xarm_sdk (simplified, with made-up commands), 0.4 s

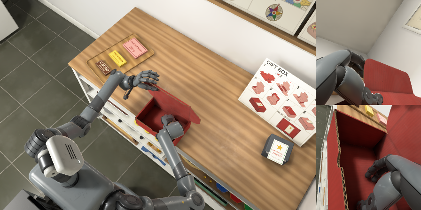R 562 -47 839, -1 2 -100, 67 75 1, 55, tips 17 12 124, 27 82 125, 6 84 124, -16 83 121. L 642 75 1075, 28 -96 1, 4 0 -100, 53, tips 23 -13 123, 27 -82 124, 6 -82 125, -16 -82 121. Base. Camera 57 -406 2245, 37 30 -88, 58 -81 -3
right.set_servo_cartesian([562.2, -46.6, 839.0, 179.6, -1.5, 138.3])
right.set_gripper_position(484)
right.move_thumb(17.0, 11.9, 123.7)
right.move_index(26.8, 82.3, 124.7)
right.move_middle(5.6, 83.7, 124.4)
right.move_ring(-15.8, 82.7, 121.0)
left.set_servo_cartesian([642.1, 74.6, 1075.1, -89.6, 2.2, -163.7])
left.set_gripper_position(467)
left.move_thumb(22.8, -13.1, 123.5)
left.move_index(26.8, -82.2, 124.1)
left.move_middle(5.6, -82.5, 124.6)
left.move_ring(-15.8, -82.4, 120.9)
base.move(0.0, 0.0, 0.0)

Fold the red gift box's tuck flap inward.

right.set_servo_cartesian([561.4, -47.7, 824.8, 180.2, -2.2, 138.1])
right.set_gripper_position(510)
right.move_thumb(18.9, 13.1, 124.2)
right.move_index(26.8, 81.8, 124.7)
right.move_middle(5.6, 92.2, 126.3)
right.move_ring(-15.9, 82.7, 121.0)
left.set_servo_cartesian([637.8, 78.9, 1061.3, -90.0, 20.4, -163.2])
left.set_gripper_position(486)
left.move_thumb(9.6, -11.3, 122.4)
left.move_index(26.8, -82.0, 124.5)
left.move_middle(5.6, -82.6, 124.6)
left.move_ring(-16.2, -82.8, 120.9)
